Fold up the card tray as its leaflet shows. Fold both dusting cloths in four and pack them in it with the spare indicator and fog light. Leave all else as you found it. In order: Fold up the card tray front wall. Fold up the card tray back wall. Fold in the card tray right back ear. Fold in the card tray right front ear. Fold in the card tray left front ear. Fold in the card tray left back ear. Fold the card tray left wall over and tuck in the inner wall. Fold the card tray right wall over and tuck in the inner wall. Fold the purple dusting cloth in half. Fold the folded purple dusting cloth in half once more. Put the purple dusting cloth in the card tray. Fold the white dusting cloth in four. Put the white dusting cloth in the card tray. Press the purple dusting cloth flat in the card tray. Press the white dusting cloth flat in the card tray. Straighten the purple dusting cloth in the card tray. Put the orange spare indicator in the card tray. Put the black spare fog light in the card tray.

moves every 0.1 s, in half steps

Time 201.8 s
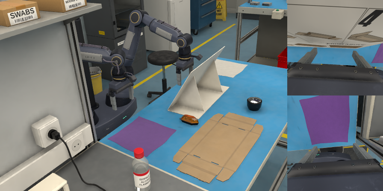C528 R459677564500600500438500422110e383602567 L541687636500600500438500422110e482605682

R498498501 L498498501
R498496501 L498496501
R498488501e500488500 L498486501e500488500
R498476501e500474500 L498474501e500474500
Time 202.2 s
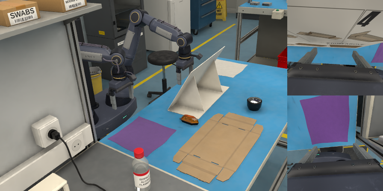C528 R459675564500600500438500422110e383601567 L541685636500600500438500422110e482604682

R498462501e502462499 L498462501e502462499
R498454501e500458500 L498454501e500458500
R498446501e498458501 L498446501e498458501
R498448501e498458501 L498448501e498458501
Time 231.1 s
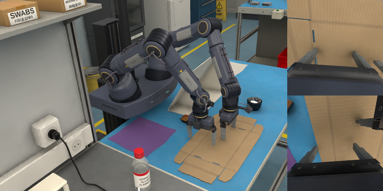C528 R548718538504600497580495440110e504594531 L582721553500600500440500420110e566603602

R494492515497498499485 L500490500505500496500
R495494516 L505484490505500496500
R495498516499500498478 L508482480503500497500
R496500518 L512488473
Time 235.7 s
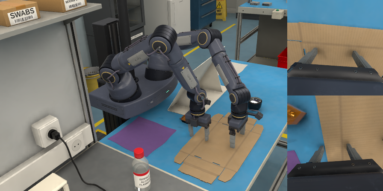C528 R547721547505600497580494441070e509593538 L589721537502600499441500420109e565615595

R500500500
hold
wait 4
R499500498
R504500494
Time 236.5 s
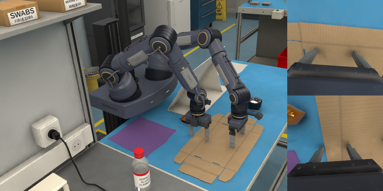C528 R547721547505600497580494441070e509593538 L589721537502600499441500420109e565615595

R508500491
R510502492
R510502492
R511502490
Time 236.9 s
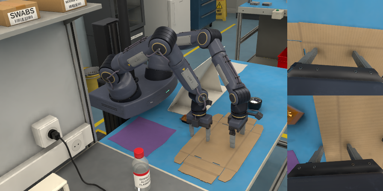C528 R548721546504600497581495441072e509594536 L589721537502600499441500420109e565615595

hold
hold
R511500490
R511500490496500495500
R513500489
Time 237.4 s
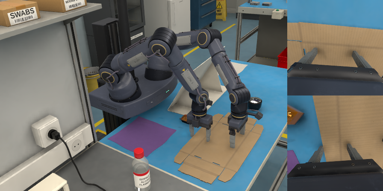C528 R548721546503600498581496441073e509595536 L589721537502600499441500420109e565615595

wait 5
R515500489
hold
R513498489
R515496489
R515494489
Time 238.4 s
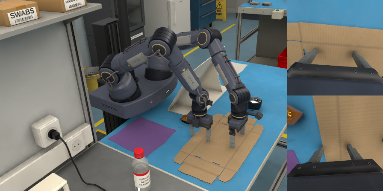C528 R548721546503600498581496441073e509595535 L589721537502600499441500420109e565615595

R515490489
R515488489496500495507
R515488489
R515490489
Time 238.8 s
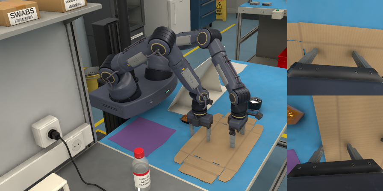C528 R548720546503600498581496441074e508594535 L589721537502600499441500420109e565615595

R515490489
R515488489
R517488488
R515490489
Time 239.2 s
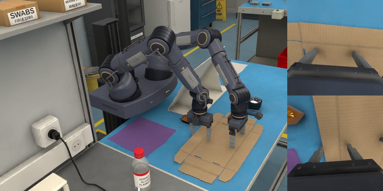C528 R548719546503600497581496441074e508594535 L589721537502600499441500420109e565615595

R515492489
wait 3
R517494488
R518494485
R518492485
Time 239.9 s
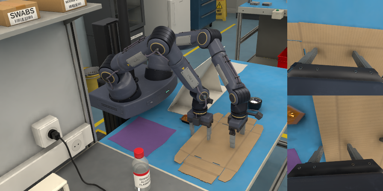C528 R548719546502600498581497441074e508594535 L589721537502600499441500420109e565615595

hold
R518490485
R520490485
R520488485
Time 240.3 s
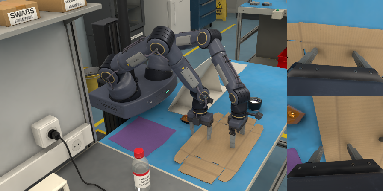C528 R548718546502600498581497441075e507593535 L589721537502600499441500419109e565615595

R520488485
R520488485
R520488485
R520490485
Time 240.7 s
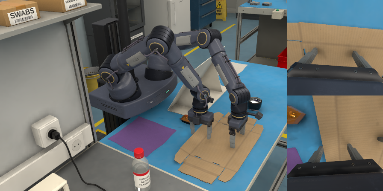C528 R548717546502600498581497441074e507593535 L589721537502600499441500419109e565615595

R520492485
hold
hold
hold
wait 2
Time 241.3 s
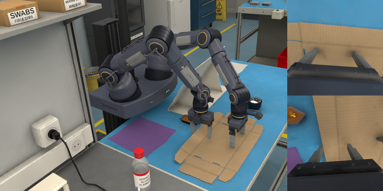C528 R549717546502600498581497441075e507593535 L589721537502600499441500419109e565615595

R520496485
R520494485
R522492484
R522490484
R522490484
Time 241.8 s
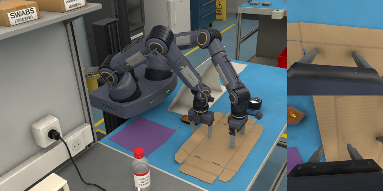C528 R549716545502600498581498441075e506592534 L589721537502600499441500419109e565615595

R522490484
R522490484
R522490484
R522492484
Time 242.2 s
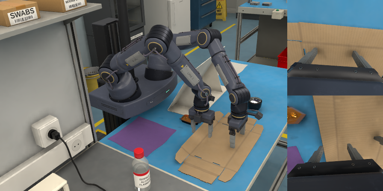C528 R549714545502600498581497441074e505592534 L589721537502600499441500419109e565615595

R520494485
hold
hold
hold
hold
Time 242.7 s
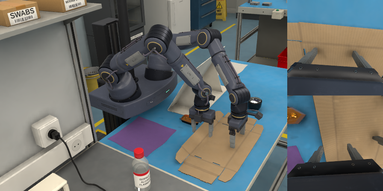C528 R550714545502600498581497441074e505592534 L589721537502600499441500419109e565615595

R518498485
R520496485
R520494485
R522494484
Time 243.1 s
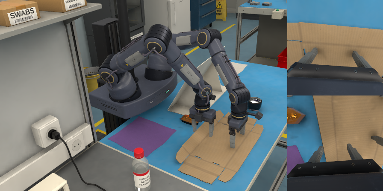C528 R550713544502600498581497441074e505591534 L589721537502600499441500419109e565615595

R522496484
R522496484
R522494484
R522494484
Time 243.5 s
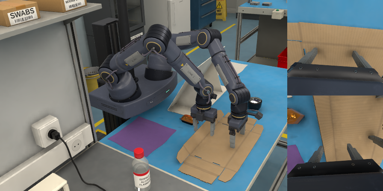C528 R552711543502600498581497441073e504591533 L589721537502600499441500419109e565615595

R520496485
R520498485
R520498485
R518498485
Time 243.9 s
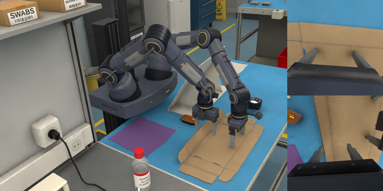C528 R553709542502600498581497441073e504591533 L589721537502600499441500419109e565615595

R517500488
R515500489
R513502489
hold
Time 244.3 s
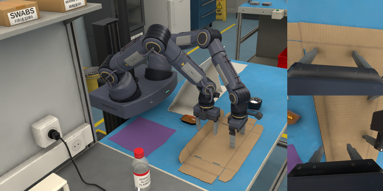C528 R555709541503600497581496441072e503591533 L589721537502600499441500419109e565615595

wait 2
R506504494
R506500494
R503496497
R498494501496500495500
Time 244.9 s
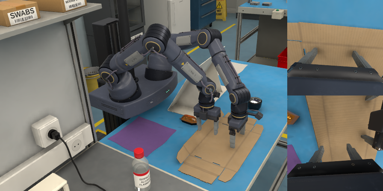C528 R555708540505600496580494441071e503590533 L589721537502600499441500419109e565615595

R489492506496500493500
R485494507492500490500
R484498510491500486500
R485498511489500487500
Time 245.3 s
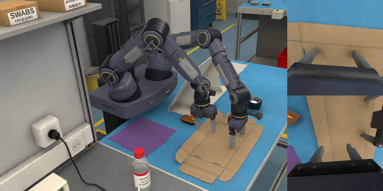C528 R553707542512599491580486441071e502585538 L589721537502600499441500419109e565615595

R484498510489500487500
R484498510491500486500
R484500510491500486500
R484500510491500486500
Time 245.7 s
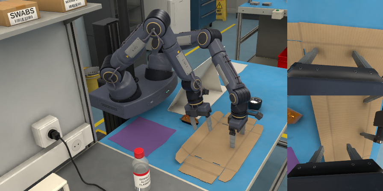C528 R550707544521596485578474443071e505579552 L589721537502600499441500419109e565615595

R485504511492500488500
R488500508492500490500
R491496505494500494500
R494494500496500495500e512512578
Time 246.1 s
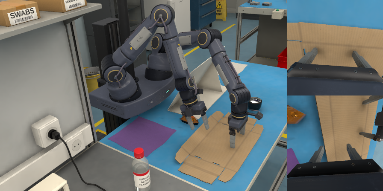C528 R547707546528594480576465445071e512579579 L589721537502600499441500419109e565615595

Re509510545
hold
hold
hold
hold
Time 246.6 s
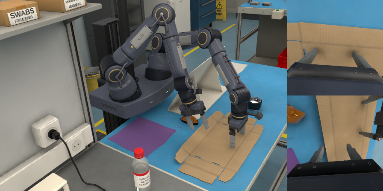C528 R547707546529593479575464445071e513580585 L589721537502600499441500419109e565615595

hold
hold
R499500498
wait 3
R497502499
R497504499
R495508498
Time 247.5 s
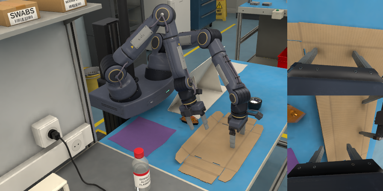C528 R547707546529593479575464445071e514581585 L589721537502600499441500419109e565615595

R494510496
R492514494501500502500
R491514492
R493516492501500502500
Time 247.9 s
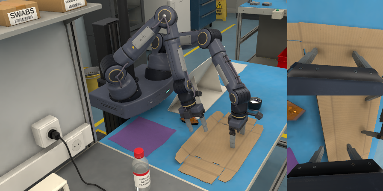C528 R546710545529594479575465445071e516584587 L589721537502600499441500419109e565615595

R496514493501500502500
R497516491
R497516491
R499514490
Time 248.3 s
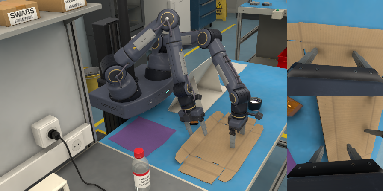C528 R545713543528594480576466445071e519588587 L589721537502600499441500419109e565615595

R502510489
R507502489
R509494490
R509488490
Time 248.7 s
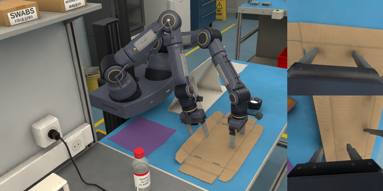C528 R546714541528594480576466445071e519588584 L589721537502600499441500419109e565615595

R509486490
R509486490
R509486490
R511486490
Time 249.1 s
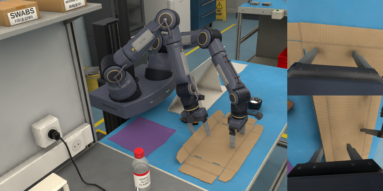C528 R548712540527594480576466445071e516584576 L589721537502600499441500419109e565615595

R513486489
R513488489
R515488489
R517488488
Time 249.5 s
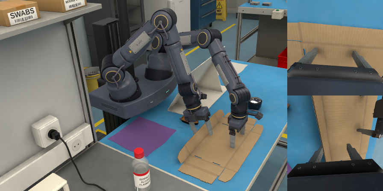C528 R550710538527594479576466445071e511581563 L589721537502600499441500419109e565615595

R518488485
R517492488
R520492485
R520494485
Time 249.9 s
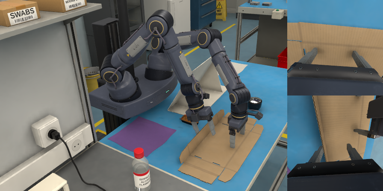C528 R553708536527594480576467444072e507581551 L589721537502600499441500419109e565615595

R522496484
R520500485
R520502485
R520504485
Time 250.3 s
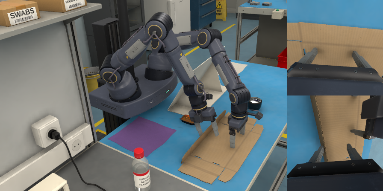C528 R556708533527594480576467444072e506583546 L589721537502600499441500419109e565615595

R520506485
R518510485
R516512486
R515512489
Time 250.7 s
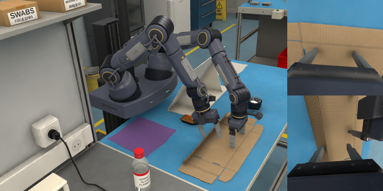C528 R559710531527594480576466444071e507585544 L589721537502600499441500419109e565615595

R511512490
R510508492
R506506494
hold
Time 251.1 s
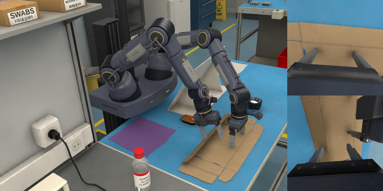C528 R560711530527594480576467444071e508587542 L589721537502600499441500419109e565615595

hold
hold
hold
hold
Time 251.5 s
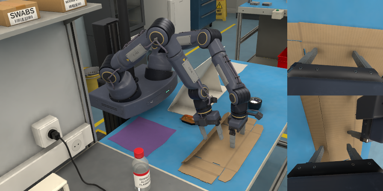C528 R560711530527594480576467444071e508587542 L589721537502600499441500419109e565615595

hold
R505502496
R501500497
R498496501
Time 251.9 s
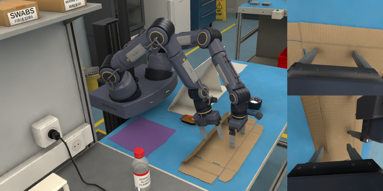C528 R560711530527594480576467444071e508587543 L589721537502600499441500419109e565615595

R495492504
R490490508
R486488509
R483490512
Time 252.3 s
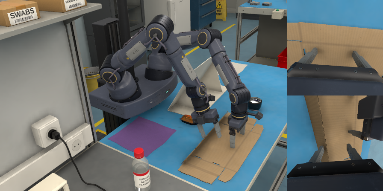C528 R558709532527594480576466444071e507584546 L589721537502600499441500419109e565615595

R483492512
R481494513
R481496513
R481500513
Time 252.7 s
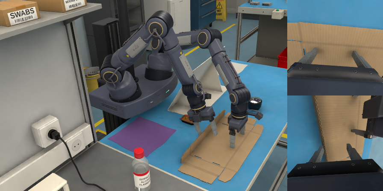C528 R554708535528594480576466445071e507581551 L589721537502600499441500419109e565615595

R482504515
R484508514
R484506510
R487504506
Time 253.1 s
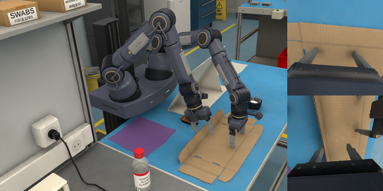C528 R551709537528594480576465445071e511581563 L589721537502600499441500419109e565615595

R493502504
hold
hold
hold
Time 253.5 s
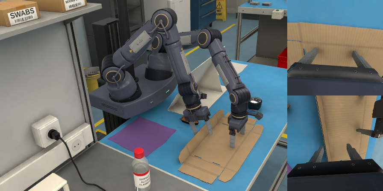C528 R550709538528594479576466445071e513581567 L589721537502600499441500419109e565615595

R497498497
R498498494
R499496490
R499494485
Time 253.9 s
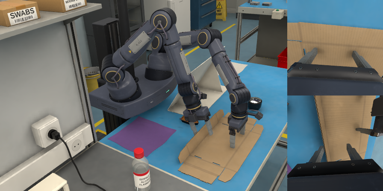C528 R550709536528594479576465444071e512581564 L589721537502600499441500419109e565615595

R498494482
R500494481
R502494480
R505494477
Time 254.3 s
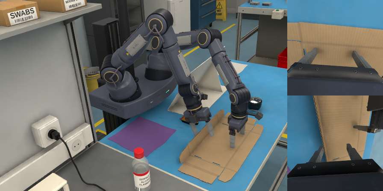C528 R550708533528594480576466444071e507580554 L589721537502600499441500419109e565615595

R509496478
R511498477
R514500478
R514504480
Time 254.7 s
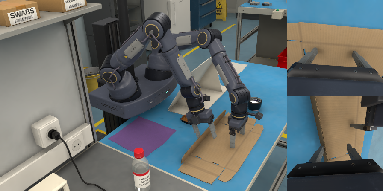C528 R553708529528594480576466444071e504581545 L589721537502600499441500419109e565615595

R516506484500500500500
R516510486501500502500
R516512486503500503500
R516514486504500505500
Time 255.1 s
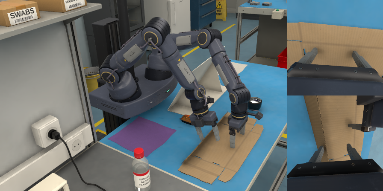C528 R556710526525595482576469444071e503585538 L589721537502600499441500419109e565615595

R515516489504500505500
R513518489504500505500
R513518489504500505500
R511522490504500505500
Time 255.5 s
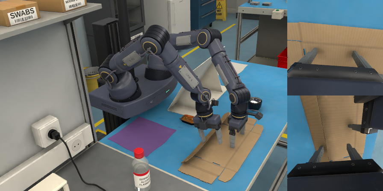C528 R558712525519597485578476442072e502591531 L589721537502600499441500419109e565615595

R513526489504500505500
R513532489503500503500
R513536489503500501500
R511538490500500500500
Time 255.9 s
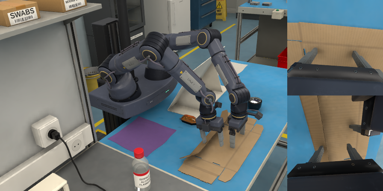C528 R559714524513599490580484442072e501596525 L589721537502600499441500419109e565615595

R511538490499500498500 L486542513
hold
R509534490
hold
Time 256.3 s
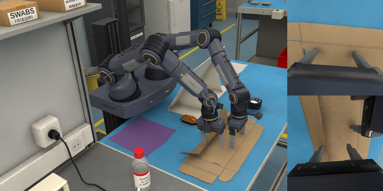C528 R559715524512599492580486442071e501598524 L589721537502600499441500419109e565615595

hold
hold
L486542515
hold
